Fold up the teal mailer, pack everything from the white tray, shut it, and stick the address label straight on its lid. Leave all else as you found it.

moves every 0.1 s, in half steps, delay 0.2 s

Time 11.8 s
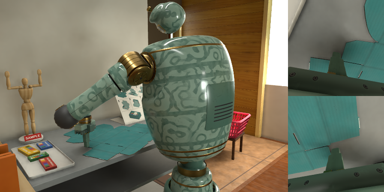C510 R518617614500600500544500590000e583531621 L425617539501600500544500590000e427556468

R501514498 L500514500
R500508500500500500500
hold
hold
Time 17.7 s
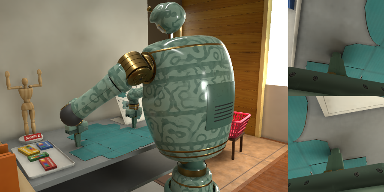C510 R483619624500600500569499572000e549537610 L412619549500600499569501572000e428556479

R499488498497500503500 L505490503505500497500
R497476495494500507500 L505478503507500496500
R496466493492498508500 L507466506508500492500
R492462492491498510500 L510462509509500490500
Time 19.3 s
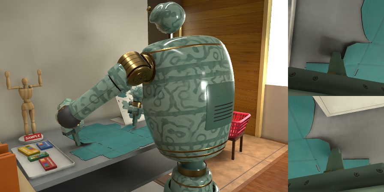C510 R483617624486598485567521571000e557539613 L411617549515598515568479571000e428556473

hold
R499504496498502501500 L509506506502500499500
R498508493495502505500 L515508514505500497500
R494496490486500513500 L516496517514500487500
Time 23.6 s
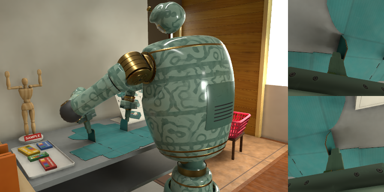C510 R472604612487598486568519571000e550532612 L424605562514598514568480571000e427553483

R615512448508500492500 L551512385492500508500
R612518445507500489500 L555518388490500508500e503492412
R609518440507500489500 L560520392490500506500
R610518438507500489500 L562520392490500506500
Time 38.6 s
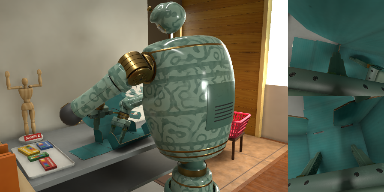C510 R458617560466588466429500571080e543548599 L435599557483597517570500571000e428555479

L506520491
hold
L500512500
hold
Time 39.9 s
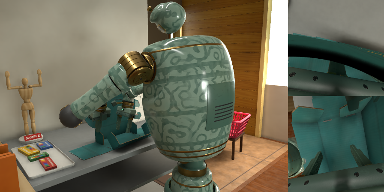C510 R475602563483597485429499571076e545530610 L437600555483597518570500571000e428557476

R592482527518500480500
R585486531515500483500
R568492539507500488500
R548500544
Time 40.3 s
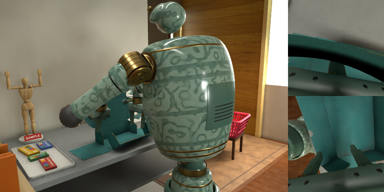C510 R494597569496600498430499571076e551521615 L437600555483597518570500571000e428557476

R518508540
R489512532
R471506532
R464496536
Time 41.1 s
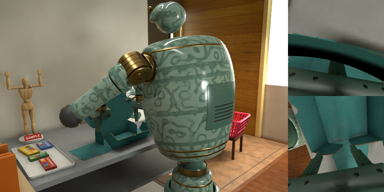C510 R494597585501600499430502571076e555520617 L437600555483597518570500571000e428557476

R483514518
R488514515
R491518510
R494520507
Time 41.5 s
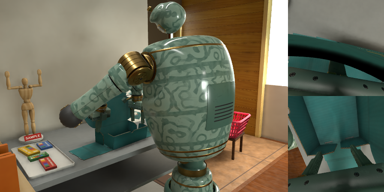C510 R490599589501600499430501571076e553522616 L437600555483597518570500571000e428557476

R498518501
hold
hold
L492490475493500494500
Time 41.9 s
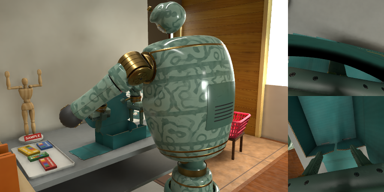C510 R488600591501600499430501571075e552523616 L437600555483597518570500571000e428557476

L482474443490502491500
L466480416488502491500
L454504401489500489500e485470409
L441528402489500489500
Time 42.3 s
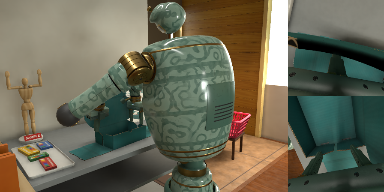C510 R488600591501600499430501571075e552523616 L434597547487598514571500571000e424551467

L433542410489500489500
L428550414488500491500
L429554423490500491500
L445556444491502494500
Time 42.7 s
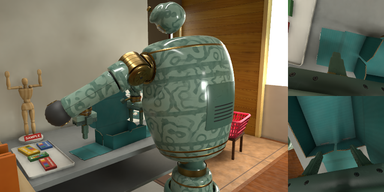C510 R488600591500600500430501571075e552523616 L422604526495600505571500571000e424546450

R505516497 L466554466495500497500
L485542486
L497528495
L502520501
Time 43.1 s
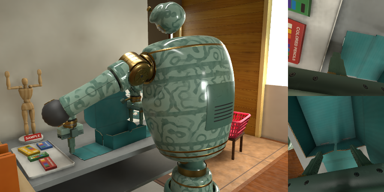C510 R488600591500600500430501571075e553523616 L412615515500600500571500570000e426546446

L502514501
L500508500
hold
hold
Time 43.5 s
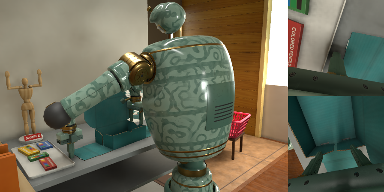C510 R488600591500600500430500571075e552523616 L412619515500600500571500570000e426548446

L511504505
L519502507
L520502510
L514502508
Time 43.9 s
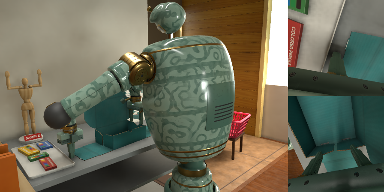C510 R488600591500600500430501571075e553523616 L413619516499600500571500570000e426548447

L509498506501498498500
L505490503503498497500
L505472505505500495500
L508456508505500495500
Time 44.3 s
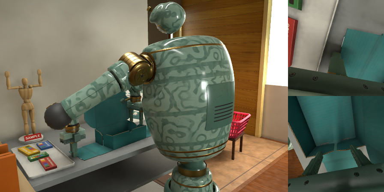C510 R488600591500600500430501571075e553523616 L415618517500600500570499571000e426548447

L513448514506500493500
L520450520508500492500
L526452526508500492500
L528462526508500492500
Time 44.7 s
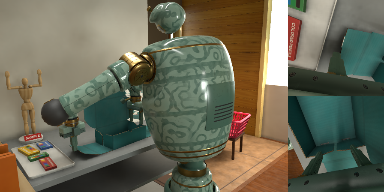C510 R488600591500600500430500571075e553523616 L416610518504600504570495571000e425545445

L506492508506500493500
L483522485505502495500
L470536473505500495500
L470540471
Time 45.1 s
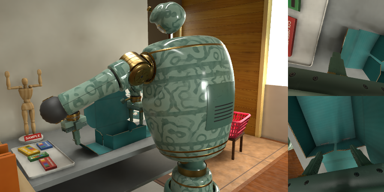C510 R488600591500600500430500571075e553523616 L418606520508599509570488570000e424542444

L482548483502500499500
L497554497502500499500e516530502
L503536503502500499500
L501512502
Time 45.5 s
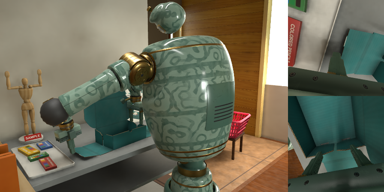C510 R488600591500600500430500571075e553523616 L414617516511599511570485570000e427546442

hold
L500500500
hold
L505500505503500497500
L508498508506500493500
L510490509512500487500
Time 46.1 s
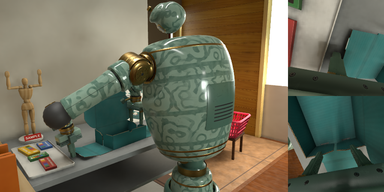C510 R488600591500600500430500571075e553523616 L414618516511599512570484570000e428547442

L508480508517500482500
L508476510520500480500
L509476513520500480500
L513478514520500480500
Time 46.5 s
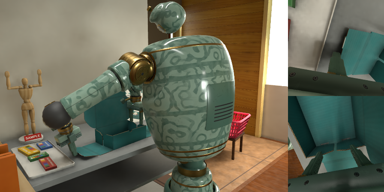C510 R488600591500600500430500571075e553523616 L416616518520596520568472568000e428546441

L515476514520500480500
L517468515522500481500
L516458517525502484500
L518454517524502486500
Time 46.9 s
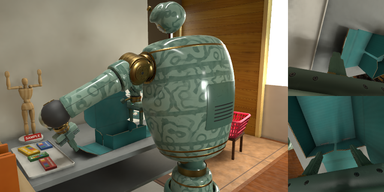C510 R488600591500600500430500571075e553523616 L419610520535587535562451561000e428543437

L520452520520500487500
L523454523518500486500
L526456526518502486500
L530460529518502486500
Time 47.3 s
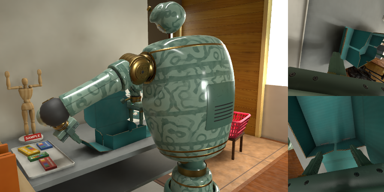C510 R488600591500600500430500571075e553523616 L422601524542577547557437553000e429541434

L533470532518502486540
L543498540512502493540
R505514497500500500500 L555526548505500497540
L560534553502500501537
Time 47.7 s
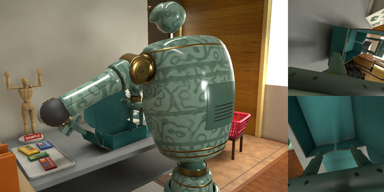C510 R488600591500600500430500571075e553523616 L429593531550565557550424542018e430544435

L562528556500500500518
L565520559
L559512557499500502500
L538506537
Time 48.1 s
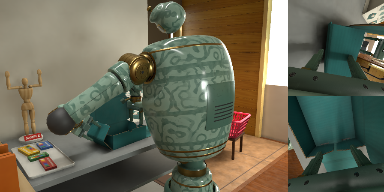C510 R488600591500600500430500571075e553523616 L442599543551563558549423541060e432554443

L515504514497500503500
L507506506486500515500
L509512506471498530500e484494535
L508514508463496538500e483498549
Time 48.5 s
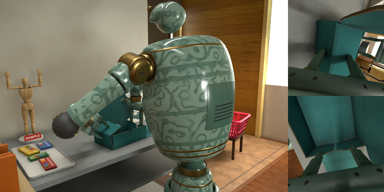C510 R488600591500600500430500571075e553523616 L448600549549566557551425542060e432556448

L507514506463494538500
L505516505463496538500
L505520505463496538500
L503526505463494538500
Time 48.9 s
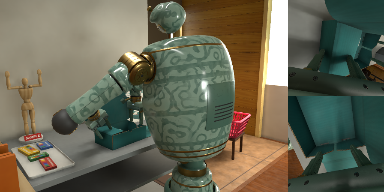C510 R488600591500600500430500571075e553523616 L449603550527588538566454560060e428556460

L499534502463494538490
L490546491461496537500
R505510497 L483554485464496534500
R505490497 L485540488477498523500
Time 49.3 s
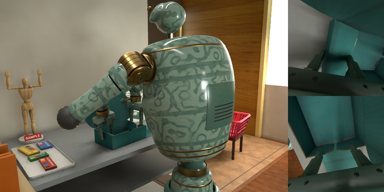C510 R488600591500600500430500571075e553523616 L449608551500599513571491570050e429557477

R505468495 L492514492492500508489
R501466496 L497500495499500502500
L499498496500500500490
L501498498500500500490
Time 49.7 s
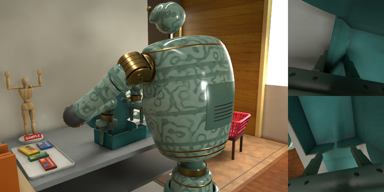C510 R488596591500600500430500571076e553520616 L447615549487599499570510571040e430558481

L501500498498500501490
L501498498498500501490
L499500496498500501490
L499504496500500500490
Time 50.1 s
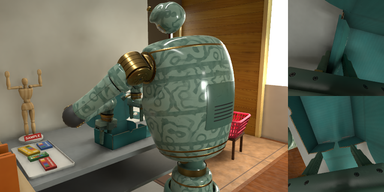C510 R488595590500600500430500571076e553519616 L447614549488599500570508571027e430558480

L497504495503500497490
L495502495503502495490
L495502495503502495492
L497502495505502495495
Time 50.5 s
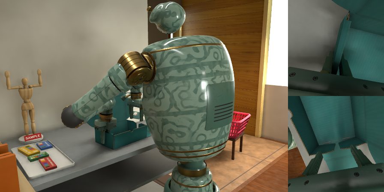C510 R488596591500600500430500571076e553519616 L447614548491600504570504571015e429558478

L499498498506500493495
L498496499502500499500
L498498499497500503500
hold
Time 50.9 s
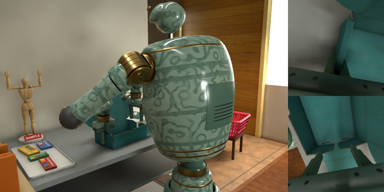C510 R488595590500600500430500571076e553519616 L446614547496600508571497571009e429557474

hold
hold
hold
hold
L502498499
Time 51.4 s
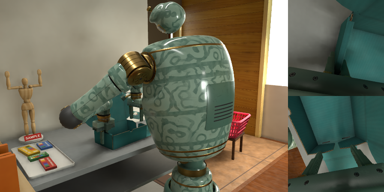C510 R488596591500600500430500571076e553519616 L446614548494600506571500570009e429557475

hold
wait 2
L500506500500500500506
L500514500
L502518499
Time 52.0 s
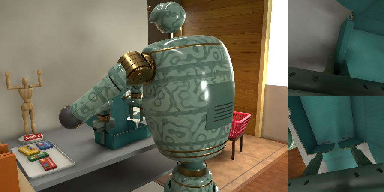C510 R488596591500600500430500571076e553519616 L446614547494600506571500570009e429558475

L502522499
L502516499
R501500504500504500460 L499504498
R507498512500528500460 L476500496501502498500
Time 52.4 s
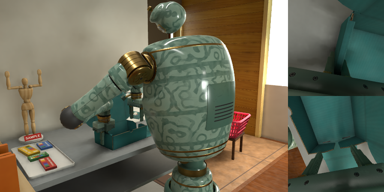C510 R489596590500600500430500571076e553520616 L446616547493600506571501571009e429558475

R515496523500554500460 L450500495500506500500
R520496526500566500460 L438500494500506500500
R519496528500568500500 L438500494500506500500
R519498528500568500500 L436500493500506500500
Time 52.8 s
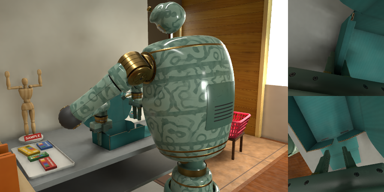C510 R491595594500600500451500587017e556518618 L439616547494600506573500568009e427556472

R518500526500568500500 L438500494500506500500
R518504526498568499500 L436500493500504500500
R519512530498568499500 L440500492502504501500
R519528530500568500500e512500503 L466500495
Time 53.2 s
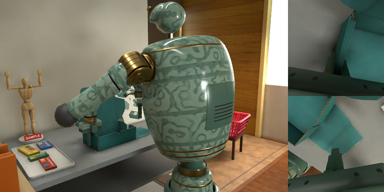C510 R495595600500600500500500600000e561515620 L425616545494600506576501565009e425553470

R518542532501568498500 L488500499500502500500
R518550532500566500500
R518554532500564500500
R516556527500554500500
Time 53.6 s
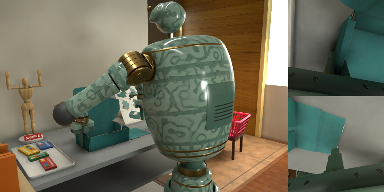C510 R498602607500600500549500587000e563517620 L418616544494600506578501563009e425552469

R509552519500540500500
R506546510500522500500
R504534501
R501524498
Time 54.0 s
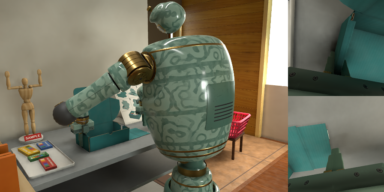C510 R501614612500600500577500564000e563523620 L419616544494600506578501563009e425552469

R500516500
R500508500
hold
hold
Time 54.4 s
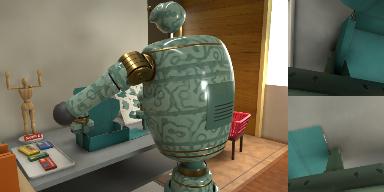C510 R501619612500600500577500563000e563526619 L419616544494600506578501563009e425552469

R496500491500502500500
R490500485
R490500485
R492498492
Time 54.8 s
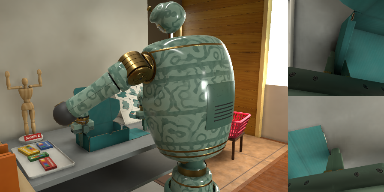C510 R500619611500600500578500563000e562526619 L419616544494600506578501563009e425552469

R497494495499500502500
R497486497
R495472497497500505500
R491456494494500507500
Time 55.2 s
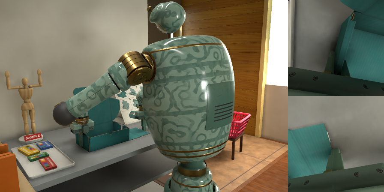C510 R499618610500600500578500563000e561526619 L418616544494600506578501563009e425552469

R487448488494500509500
R480450482494500509500
R473452478494500509500
R473462478494500507500
